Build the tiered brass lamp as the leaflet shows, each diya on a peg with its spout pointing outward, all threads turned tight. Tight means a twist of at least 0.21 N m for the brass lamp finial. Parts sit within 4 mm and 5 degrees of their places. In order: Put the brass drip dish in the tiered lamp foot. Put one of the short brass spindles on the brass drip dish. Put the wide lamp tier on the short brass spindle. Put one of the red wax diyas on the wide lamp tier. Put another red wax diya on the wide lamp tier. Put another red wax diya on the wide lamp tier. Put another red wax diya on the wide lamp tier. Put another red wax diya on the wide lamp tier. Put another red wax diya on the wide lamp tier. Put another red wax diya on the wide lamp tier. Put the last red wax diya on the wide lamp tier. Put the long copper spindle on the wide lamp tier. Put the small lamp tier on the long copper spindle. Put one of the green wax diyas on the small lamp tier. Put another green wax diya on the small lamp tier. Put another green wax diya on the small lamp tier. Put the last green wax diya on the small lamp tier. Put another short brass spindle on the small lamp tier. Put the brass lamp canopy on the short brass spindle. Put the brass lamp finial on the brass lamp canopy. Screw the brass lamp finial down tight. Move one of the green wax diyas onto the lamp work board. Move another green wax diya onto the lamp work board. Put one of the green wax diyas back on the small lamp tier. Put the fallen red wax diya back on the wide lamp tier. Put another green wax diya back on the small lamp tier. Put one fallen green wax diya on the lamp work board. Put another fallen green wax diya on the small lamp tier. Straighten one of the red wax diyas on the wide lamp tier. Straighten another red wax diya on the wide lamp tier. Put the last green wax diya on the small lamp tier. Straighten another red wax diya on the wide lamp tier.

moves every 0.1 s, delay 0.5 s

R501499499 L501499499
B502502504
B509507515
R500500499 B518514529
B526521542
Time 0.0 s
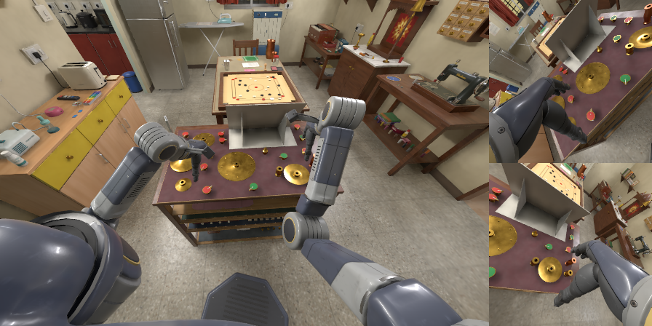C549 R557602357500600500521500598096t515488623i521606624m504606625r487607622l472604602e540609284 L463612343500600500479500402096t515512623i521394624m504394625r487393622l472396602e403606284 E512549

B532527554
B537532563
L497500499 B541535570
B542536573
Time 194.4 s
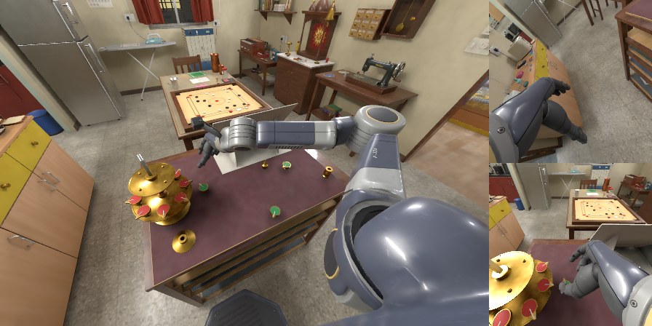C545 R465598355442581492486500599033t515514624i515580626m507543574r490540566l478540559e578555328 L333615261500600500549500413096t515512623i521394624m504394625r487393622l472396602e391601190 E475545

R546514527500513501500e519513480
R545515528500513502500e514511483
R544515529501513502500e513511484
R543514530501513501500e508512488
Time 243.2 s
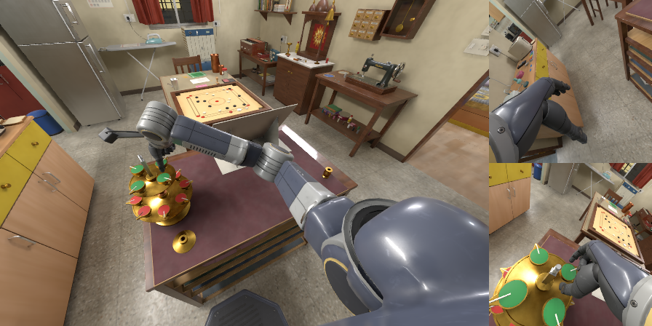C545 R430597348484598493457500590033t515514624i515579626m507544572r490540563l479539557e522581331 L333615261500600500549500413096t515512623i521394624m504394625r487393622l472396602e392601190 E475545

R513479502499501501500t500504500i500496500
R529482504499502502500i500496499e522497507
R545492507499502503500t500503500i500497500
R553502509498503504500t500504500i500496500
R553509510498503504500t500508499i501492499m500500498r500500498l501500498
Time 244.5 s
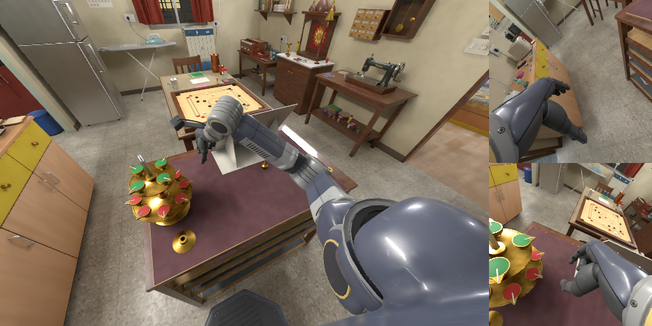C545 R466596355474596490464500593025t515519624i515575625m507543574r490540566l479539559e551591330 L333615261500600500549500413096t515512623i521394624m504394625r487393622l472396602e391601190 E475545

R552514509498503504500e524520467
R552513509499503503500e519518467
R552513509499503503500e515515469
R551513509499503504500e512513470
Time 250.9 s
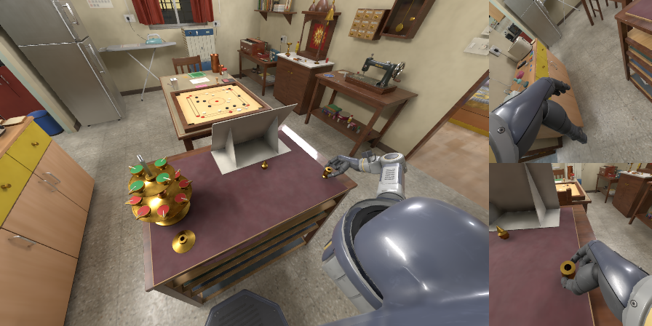C545 R601645379438579495492500600015t515525624i515566626m507544565r490541558l479540553e594606293 L333615261500600500549500413096t515512623i521394624m504394625r487393622l472396602e391601190 E475545

R473465492t500508498i501492498r500501500
R462467489500498500500t500510498i501490497m500500499r500501499l500500499e495512486
R455473487500498500500t501511498i502489497e492514486
R452477487500497501500t501513497i502487496m500500498l500501499e490514490
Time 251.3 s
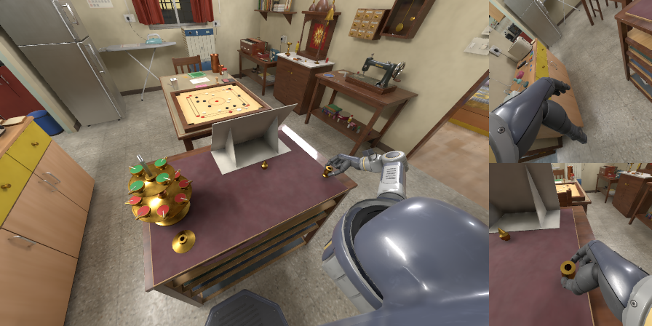C545 R600642379438579495492500600015t515525624i515566626m507545565r490542558l479541552e595606292 L333615261500600500549500413096t515512623i521394624m504394625r487393622l472396602e391601190 E475545

R451479487501497501500t502515496i502487496r500501499e489514493
R451479487i502486496e489512495
R452480487500498500500e490509498
R452480487500497500500e491506501
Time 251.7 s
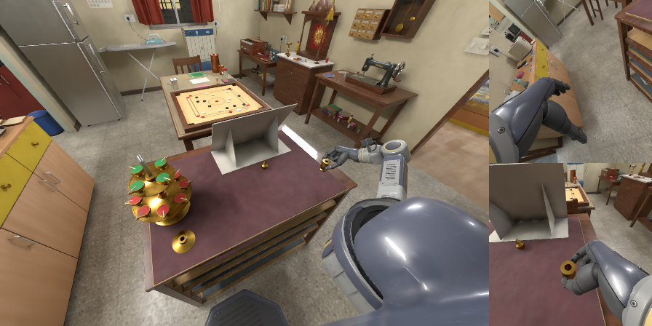C545 R589628377439579494491500600015t515525624i515566625m507545565r490542557l478541552e593610287 L333615261500600500549500413096t515512623i521394624m504394625r487393622l472396602e391601190 E475545

R451480487500497501500e492505503
R452480487500497501500e493503506
R452480487500497501500e494501508
R452480487
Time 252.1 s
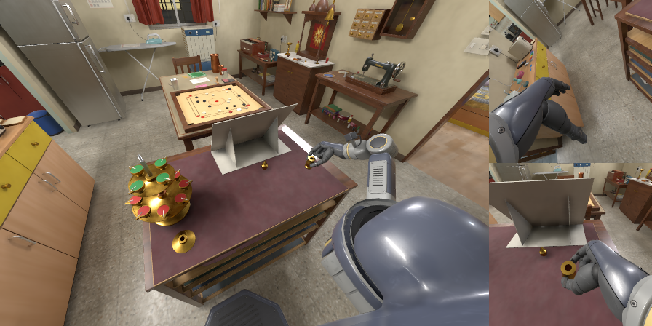C545 R568619371439579493488500599014t515526624i515566625m507545563r490543556l478542551e589616283 L333615261500600500549500413096t515512623i521394624m504394625r487393622l472396602e391601190 E475545

R452480487500498500500
R452480487500497500500
R452479487
R452480487500498501500e496490524
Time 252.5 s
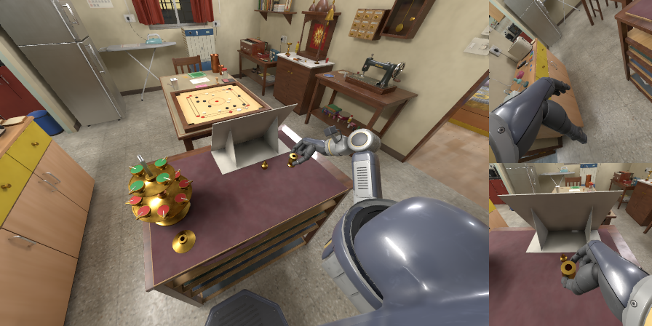C545 R547610366439579490484500599014t515526624i515566625m507545563r490543556l478542551e585619284 L333615261500600500549500413096t515512623i521394624m504394625r487393622l472396602e391601190 E475545

R452480487500497501500e496487527
R453480487e492484530
R453480487500498500500
R452480487500498500500
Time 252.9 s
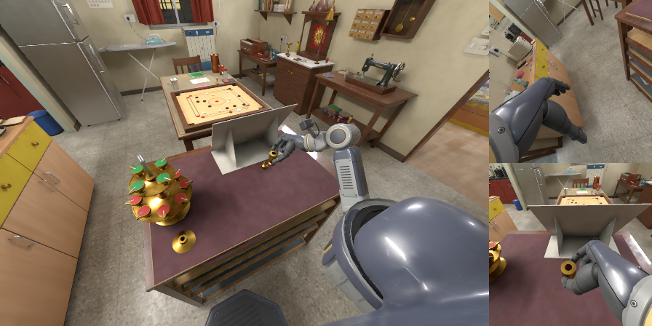C545 R525602361440579488480500598014t515526624i515566625m507545563r490543556l478542551e583618290 L333615261500600500549500413096t515512623i521394624m504394625r487393622l472396602e391601190 E475545

R452480487500498501500
R452480487500498501500
R453480487500498501500e473474532
R453480487500497500500e470471531
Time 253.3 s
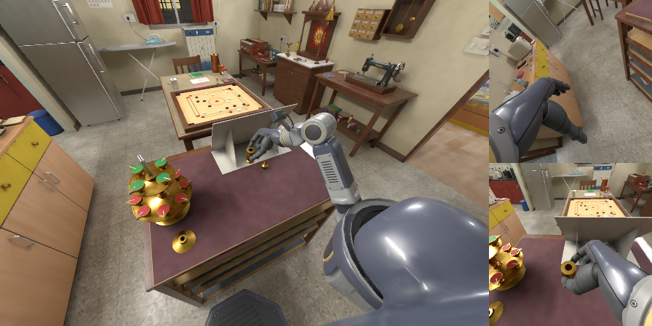C545 R504594355440579486477500597014t515526624i515566625m507545563r490543556l478542551e580612302 L333615261500600500549500413096t515512623i521394624m504394625r487393622l472396602e391601190 E475545

R453480487e465474527
R453479487500498501500e461474523
R453479487500498501500e460474519
R453480487500498501500e459474515
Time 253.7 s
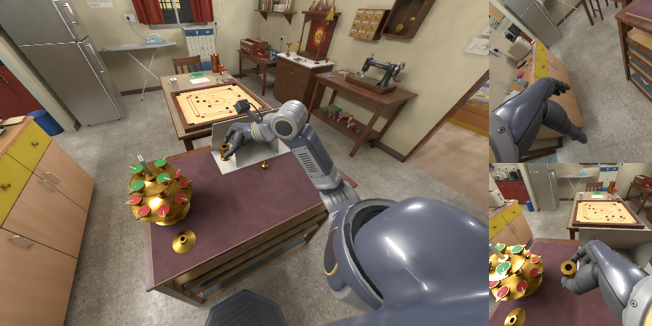C545 R483585350441579484474500597014t515526624i515566625m507545563r490543556l478542551e571604317 L333615261500600500549500413096t515512623i521394624m504394625r487393622l472396602e391601190 E475545

R455481487501498501500e460475510
R459482488501498500500e461478506
R469485491e469482503
R479489494500499501500e480488501
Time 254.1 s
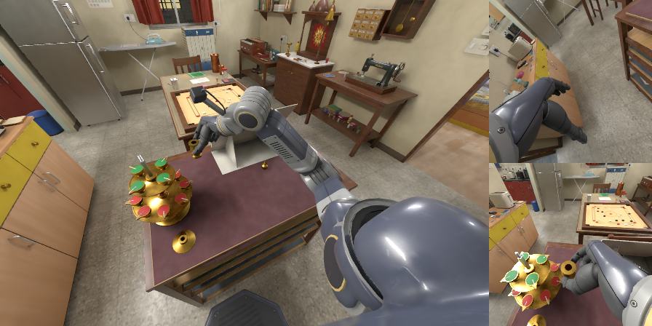C545 R461577344441579482470500596014t515526624i515566625m507545563r490543556l478542551e556591329 L333615261500600500549500413096t515512623i521394624m504394625r487393622l472396602e391601190 E475545

R491494497
hold
hold
R502499499
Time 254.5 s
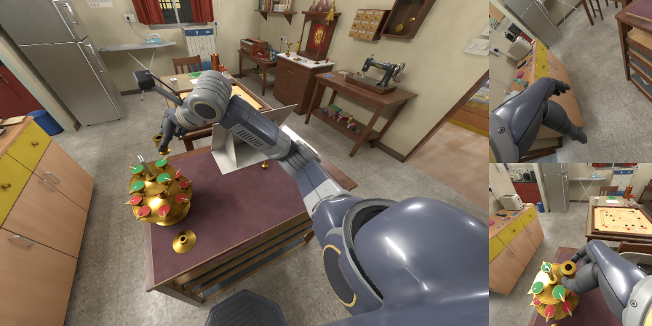C545 R441569339442579480467500594014t515526624i515566625m507545563r490543556l478542551e539580334 L333615261500600500549500413096t515512623i521394624m504394625r487393622l472396602e392601189 E475545

hold
hold
hold
R503500499
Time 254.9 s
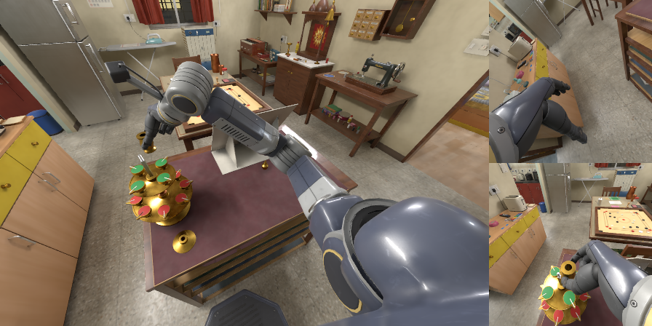C545 R435566338442579479466500594014t515526624i515566625m507545563r490543556l478542551e533577334 L333615261500600500549500413096t515512623i521394624m504394625r487393622l472396602e392601190 E475545

hold
hold
hold
R492499498
